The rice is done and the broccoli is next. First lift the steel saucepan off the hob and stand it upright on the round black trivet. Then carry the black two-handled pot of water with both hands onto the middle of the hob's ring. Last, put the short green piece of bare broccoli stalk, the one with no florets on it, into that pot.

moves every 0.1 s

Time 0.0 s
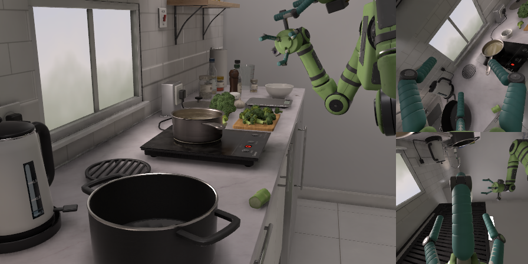C516 R561524585449507414582535454102e631578629 L545493489427529562568521570102e592542431

L500500500500500500497
L496502501501500500500
L489506503502500500494
L477513506505501500500
L466519509507501500496
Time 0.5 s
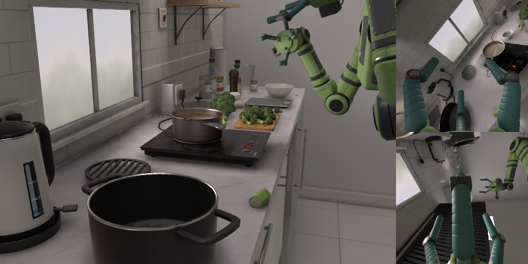C516 R562524585449507414582535454102e631578629 L542494490427528563568519570096e592544432

L457526511510501500500
L452531513512501500495
L452535515513501500500
L454539516513501500496
L459541517513500500500
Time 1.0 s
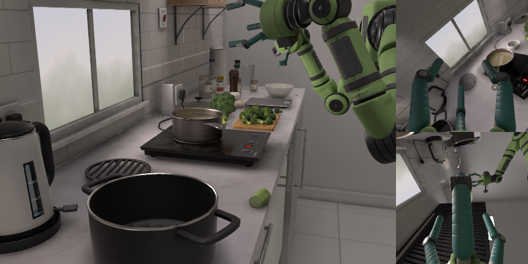C516 R561524585449507414582535454102e631578629 L521509496429516569570506571082e595558441

L464542517513500500500
L472538515512500500500
L480530512509500500500
L488519507506500500500
L494510503503500500497
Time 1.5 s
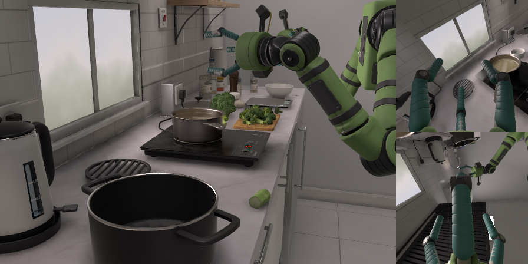C516 R561524585449507414582535454102e631578629 L510522501429505571570496571082e598570453

hold
L500501500
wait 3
Le502497495
Le507488481
Le513477467
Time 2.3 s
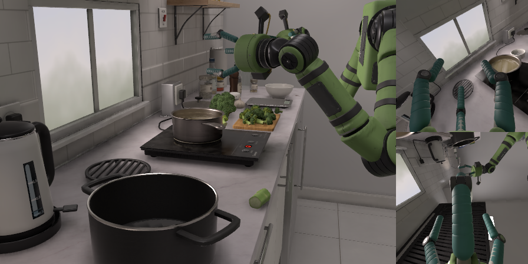C516 R561524585449507414582535454102e631578629 L510523501429505571570495571079e599569451

Le516468459
Le516463460
Le515460463
Le512458466
Le510457469
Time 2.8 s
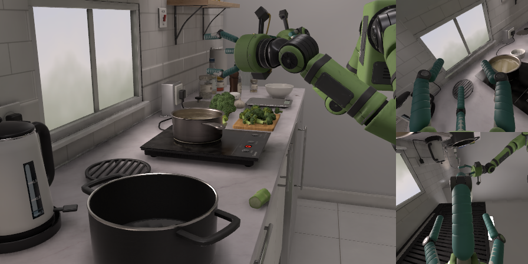C516 R561524585449507414582535454102e631577629 L510523501429505571570495571079e606554435

Le508458473
Le506458477
Le504460481
Le502463485
Le501466488
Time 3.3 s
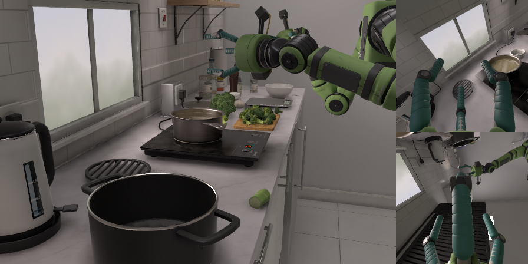C516 R561524585449507414582535454102e631578629 L510523501429505571570495571079e608536425

Le501468490
Le500473493
Le500481495
hold
hold
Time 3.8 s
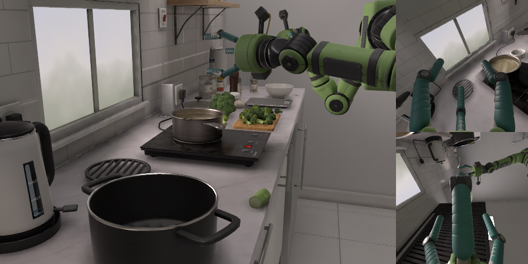C516 R561524585449507414582535454102e631578629 L510523501429505571570495571079e608526422

hold
hold
L502506505502500501500
L504512512505500502500
L507522521509500503500
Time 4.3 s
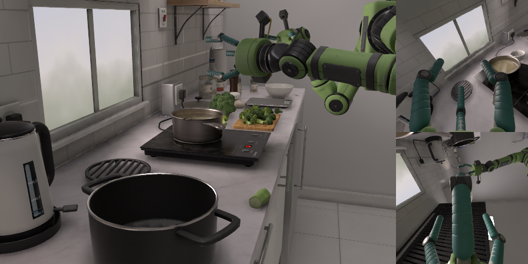C516 R562524585449507414582535454102e630578629 L511525504429502571571494571079e608527422

L509529527513499503500
L511535534515497503500e496545516
L514537537517493501500e493543519
L515537539516490499500e488537519
L514536535515486495500e488539523
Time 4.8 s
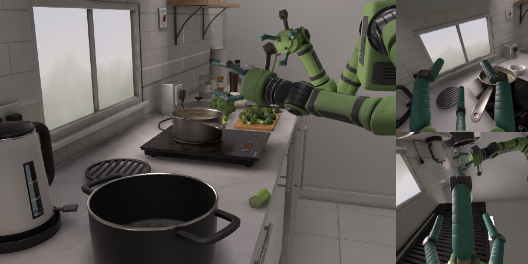C516 R561524585449507414582535454102e631578629 L515538516425485564566481573079e606544429

L512532532513484493500e490542528
L511529527511483491500e495546534
L510526525509483490500
L509523522508483489500
L507521521508483489500
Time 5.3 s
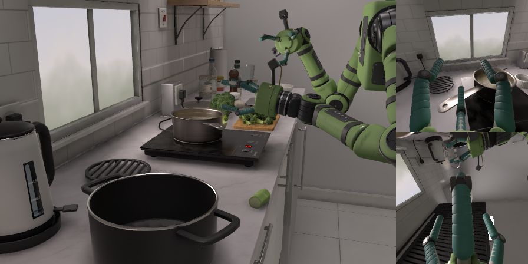C516 R561524585449507414582535454102e631578629 L520551529408487537539459582079e604564444

L506520520509482490500
L505521520509482491500
L504521519510481492500
L501521518510481493500
L499522517510481495500
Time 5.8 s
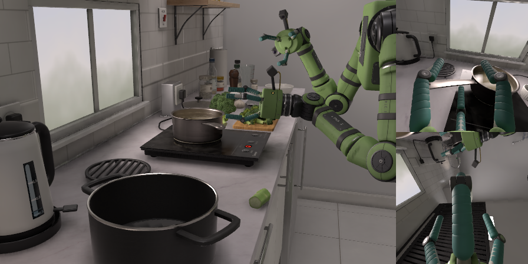C516 R561524585449507414582535454102e631578629 L521559537401495512513445583079e610582471

L497522516511481496500
L496523516511481497500
L494523515511482498500
L493522514511483500500
L493519511510485500500
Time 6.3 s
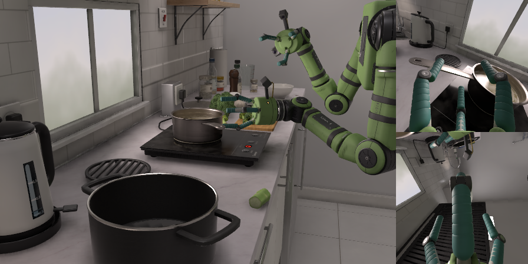C516 R561524585449507414582535454102e631578629 L519570544402499481487431571079e613586496

L494515508508488501500
L496510504
L498505502502497500500
hold
hold
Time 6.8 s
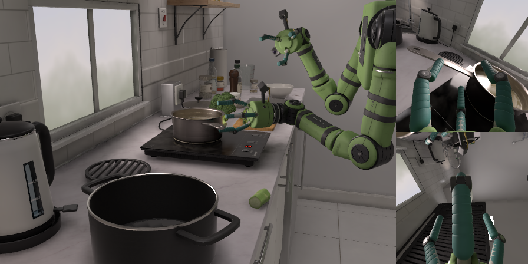C516 R561524585449507414582535454102e631578629 L518573546404500473481427566079e611585504

hold
L499500500
L493500498
L485500495
L477499493
L472499492
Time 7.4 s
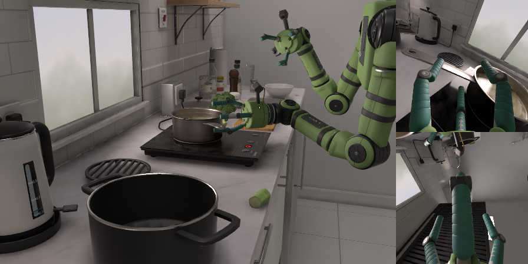C516 R562524585449507414582535454102e631578629 L514573544404500473481427566079e609585504

L471499492501500500500
L472499492502500501495
L481500493505500501500
L490500495509500503489
L498501496513500503500
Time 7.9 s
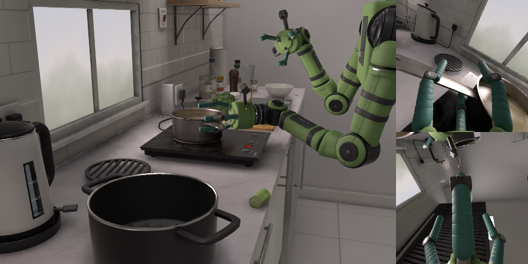C516 R561524585449507414582535454102e631578629 L503573541404500473482424562068e603585504

L501500496514500504494
L502500497512500503500
L501500498509500503500
hold
L500500500503500501500
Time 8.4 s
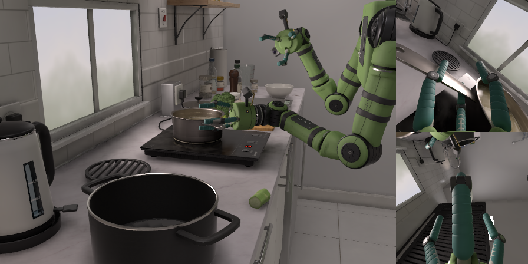C516 R561524585449507414582535454102e631578629 L504573540404500472486414549062e604585503

hold
hold
hold
L500497500502500500500
L500493500504500500500
L500487500505500500500
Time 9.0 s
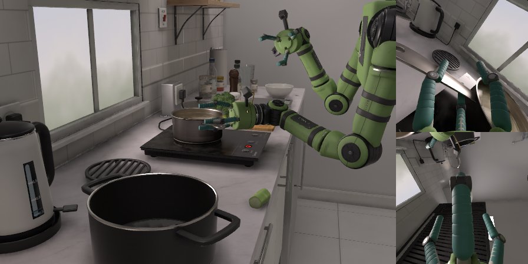C516 R561524585449507414582535454102e631578629 L504573540404501472485413547064e604585504

L501480500505500501500
L501474500
L502471499
L502478499
L502487499507500502507
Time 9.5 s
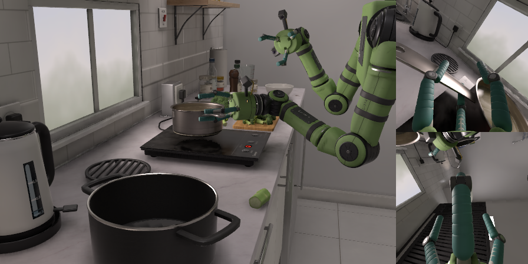C516 R561524585449507414582535454102e630578629 L503566540404502472484414549065e603585505

hold
hold
hold
hold
hold
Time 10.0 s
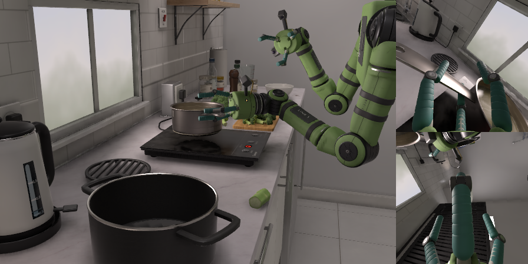C516 R561525585449507414582534454102e631578629 L503565540404502472484414549065e603584505

hold
L502495500
hold
hold
L501495498
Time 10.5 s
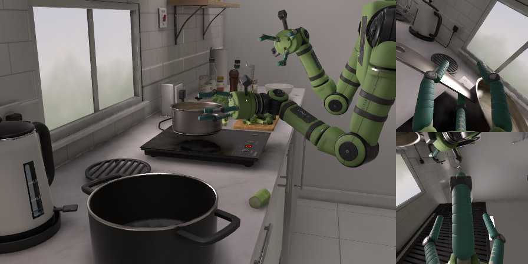C516 R561525585449507414582534454102e631578629 L503565540404502472484414549065e603584506

L498495496506500502500
L494495492506501502500
L489495489505502502500
L485495485506503502500
L481494481506503502500
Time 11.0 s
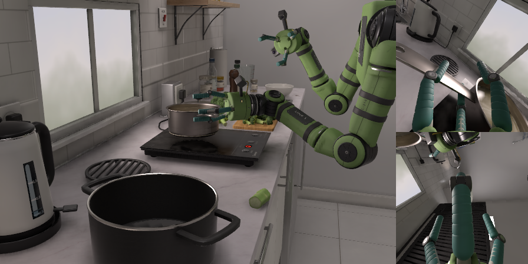C516 R561525585449507414582534454102e631578629 L499565536403502475485415550065e601584503

L477494477506504502500e485497479
L473494475506504502500e482496476
L469495472505505502500
L467494470506505502500
L466494469506506501500
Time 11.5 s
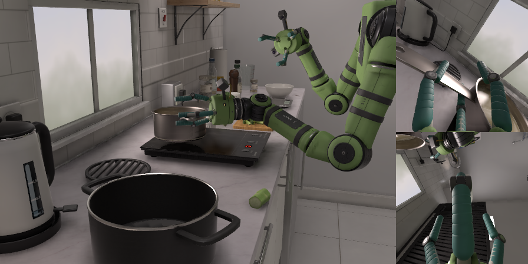C516 R561525585449507414582534454102e631578629 L485565525402502483489415552065e594583491

L466493469506506501500
L466493469505506501500
L465494469505505502500
L465494469506505501500
L465494469507505501500
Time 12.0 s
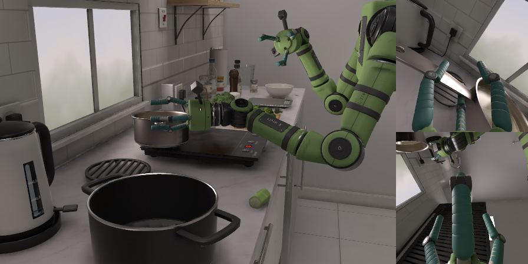C516 R561525585449507414582534454102e631578629 L471565513400502491493416554065e585577479

L465493469507506500500
L466493469507506501500
L466493470506506501500
L467494470507505501500
L468495472507505500500
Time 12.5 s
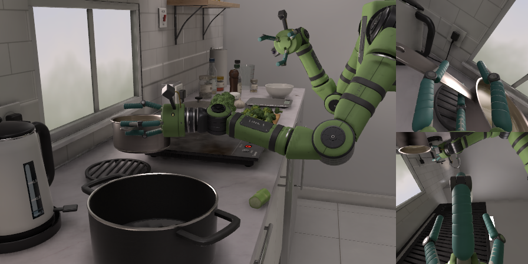C516 R561525585449507414582534454102e631578629 L455565500400501500499416555065e576570471

L470496474507505500500
L475496477507504500500
L478497480507504500500
L482497483507503499500
L484499485507503499500
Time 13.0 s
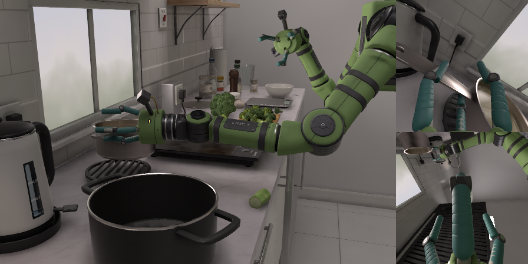C516 R561525585449507414582534454102e631578629 L442566489400502508502416555065e569563469

L485501487
L487503488507502500500
L490506491
L494510494
L497512497
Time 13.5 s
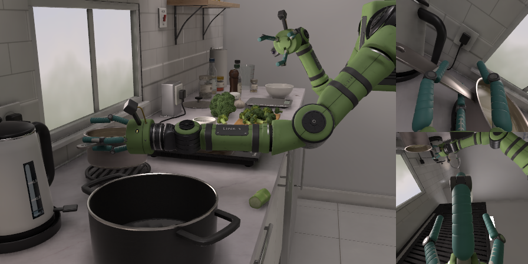C516 R561525585449507414582534454102e631578629 L437571485401502510504416555065e564561474

L500512499507500500500
L501510501
L502508500
L502506500
L502507501
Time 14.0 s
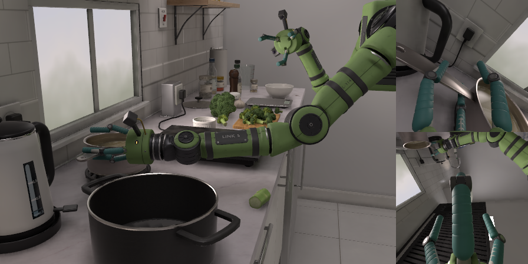C516 R561524585449507414582535454102e631577629 L437576484401501510504414552065e563562481

L501507502
L501508502
L501507502
L501505501
L501504502
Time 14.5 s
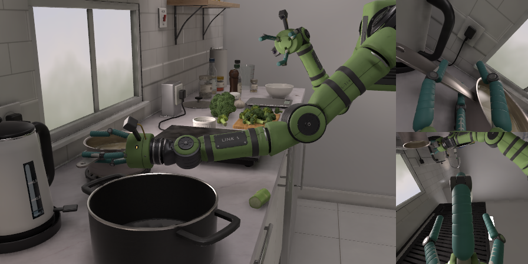C516 R561524585449507414582535454102e631578629 L437578484401501510505413550063e561562484

hold
hold
hold
L501504503497500499510
L502504504493500500512
